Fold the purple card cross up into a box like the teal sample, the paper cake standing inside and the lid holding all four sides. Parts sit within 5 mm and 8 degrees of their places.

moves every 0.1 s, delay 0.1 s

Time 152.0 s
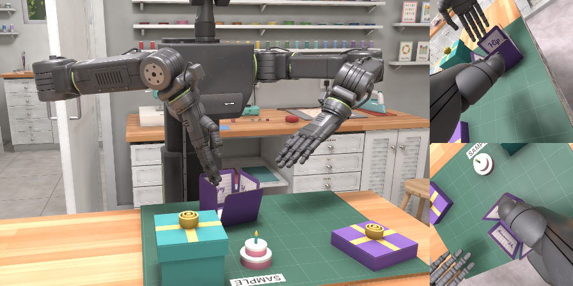C514 R512553446588536530476590462035t546577557i522621581m504629585r486622582l468603572e413524479 L551567464504600506589494545036t547423557i522379581m503371586r485377580l468397572e602517535

R496546500 L473514502506510491500r500501500
R496537499t501500500 L477522498
R498523500 L483523497500502501500t501500500r500501501
R500511501t499500500 L488517497498501505500
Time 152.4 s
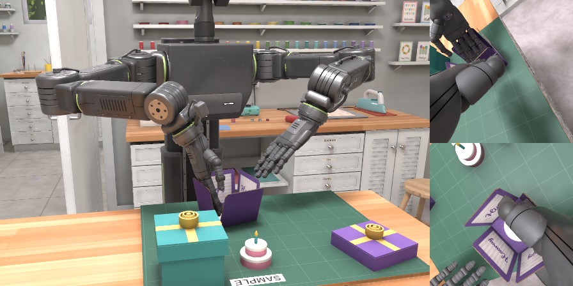C514 R511569446588536530476590463036t547577557i522621581m504629585r486622582l468603572e412530480 L542573464515598512592482535036t546423557i522379581m503371586r485378581l468397572e596519528

Rm499501499 L489513496497500507500t500500499
R501504502m496504496 L488515494497500506500
Rm493505494 L484517492497500505500
Rm490507491 L481516491497500505500e490511492
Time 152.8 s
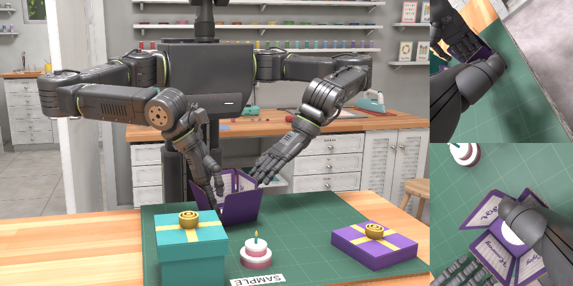C514 R511570446588537529475589462034t546577557i522621581m506626589r486622582l468603572e412530480 L538578463508599509593489535036t546423557i522379581m503371586r485378582l468397572e594524527

R499503500t501500500m488509487 L480517491497500505500
R497503500m487510484 L482518491497500505500t501500501
R495504499m487510485 L484519493498500505500
R494504499m487510485 L488518494t500500501m501495493
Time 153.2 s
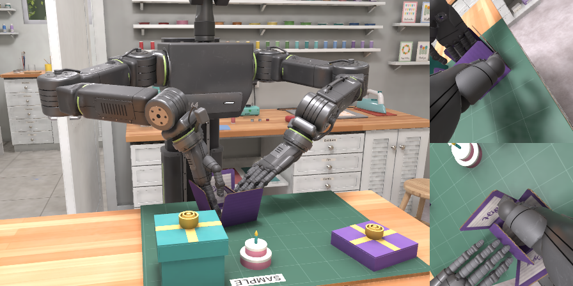C514 R511570445588537530476589461034t547577557i522621581m504626588r486622582l468603572e412530480 L531585459502600506594496535036t546424557i522379581m503371586r485378582l468397572e591529524

R494502500t499500500m488510486 L490515497t499500500
R494501500 L494512498m501495493
R495497500m492510485 Lm500496493
R496492500t501500500m496509487 L498503500499500500500m500496493
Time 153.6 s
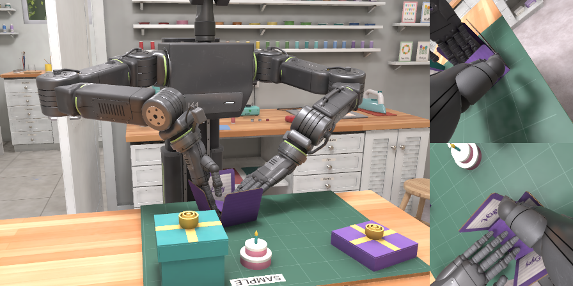C514 R510569445588537530476589461035t546577557i522621581m499627588r486622582l468603572e411530480 L528590458500600505594498535038t546423557i522379581m504366579r485378582l468397572e589532523

R497477500m501506491 L499501500t501500500m499499498
R498458500t500499500i500499501m509505493 Lm499502503r500501501
R496444500m511503495 Lm499503505r500502502
R491441498m505500501
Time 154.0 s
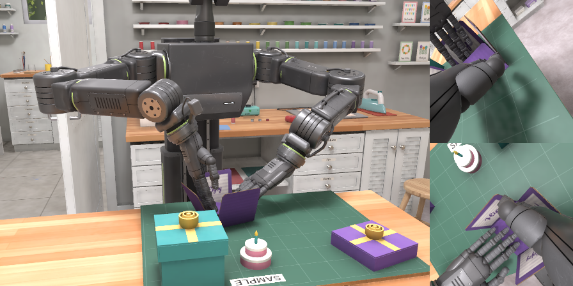C514 R508560444588536530476590463038t546576557i522620582m503634579r486622582l468604572e411525480 L527590457499600505594499535038t546424557i522379581m504367580r485378582l468397572e589532523

R477458493498500498500m500497504 Lr499500500
R462482487495501496500m497497505 Lr500499499
R465509489495501496500t501501500m498496505 Lm501500500
R480527495497500497500m499497503 Lm501499499
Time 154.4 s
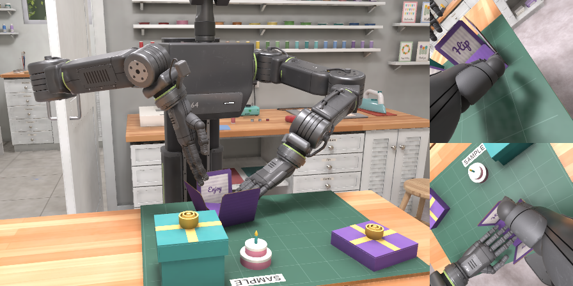C514 R500548441590535528478589460037t546576557i522620582m504631583r486622582l468604572e404523484 L528590458499600505594499535037t547423557i522379581m503368582r485379582l468397572e589532523

R503526504t500501500m500500499e499508501 Lm501499498
R520513510t499500500e508501495 L503499502t499500500m501499498
R526500513m500504495 L516488509m500498496
R525494513 L532474517m499496493e526485519
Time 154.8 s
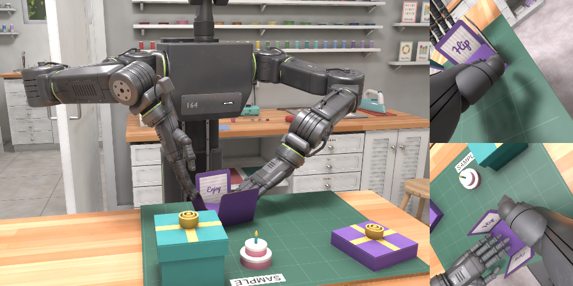C514 R501555441590533528480589459035t546577557i522620582m504628587r486622582l468604572e405525483 L528590458500600505594499535037t546423557i522379581m504368582r485378582l468397572e590532524

R518495511 L543460522e533479526
R511496507t501500500 L544453522m499500500e531476527
R498496501 L539458513499494503500t501500500m500502503
R486495495 L533468502497488506500m500502503
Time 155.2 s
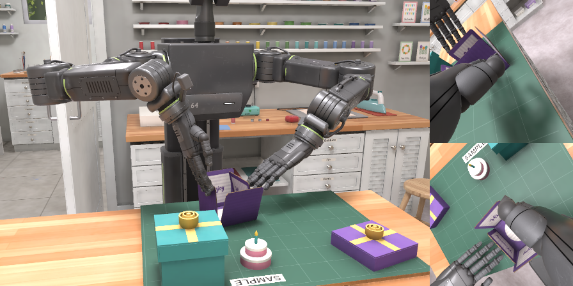C514 R506554444590534528480589458036t546576557i522620582m504630585r486622582l468604572e407524482 L542577464499600504594499535038t546423557i522379581m503367581r485378582l468397572e601524534

R476492490499501499500 L529477493495482508500m500502502
R470490489497501498500t499500500m500501499 L527481490494481508500
R469489490495501496500 L525483490493481508500
R469489491495500496500 L522485491493483507500m500498497
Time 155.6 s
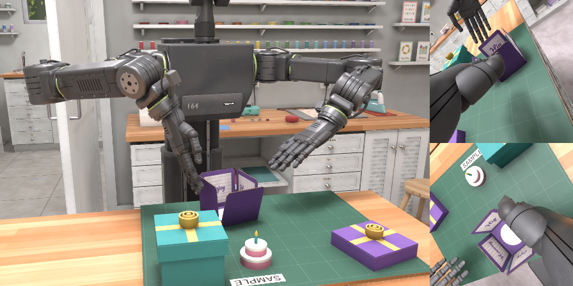C514 R500551441591533527480588458036t546577557i522620582m504630585r486622582l468604572e403524484 L551569462491600498586508551036t546423557i522379581m503371586r485378582l468397572e606523540

R474491492496500497500t501500500 L515489494495488505500
R480493493497500498500 L508494497t501500500
R488495496498501498500t500500499m500499501
Rt499500500 Lt499500500
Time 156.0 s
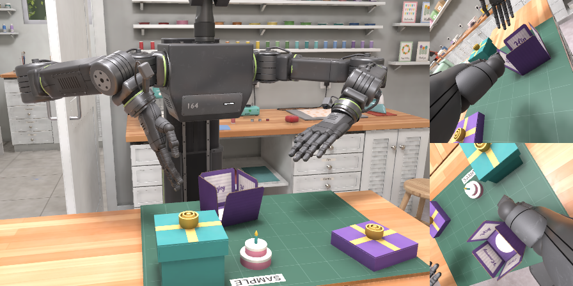C514 R490548438592531524484587453036t547577557i522620582m504631584r486622582l468604572e396524489 L556565459485598490575518563035t547423557i522379581m503372587r485378582l468397572e610523545

Rm500499501
hold
hold
R507502504501499501500t501500500 L492506505
